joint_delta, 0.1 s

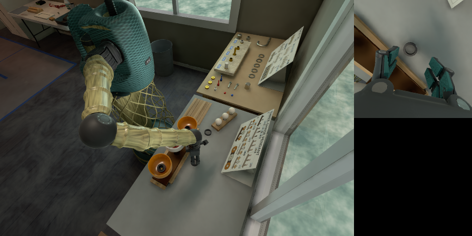R joints 107 49 35 110 -94 -47 29, 638 -327 124, 0 0 -100, 48 -88 0, 74. Torso joints 828. Base. Camera 828 -752 1144, -33 51 -80, 90 43 -10

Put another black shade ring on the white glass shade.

R456484503476471529522500 T499
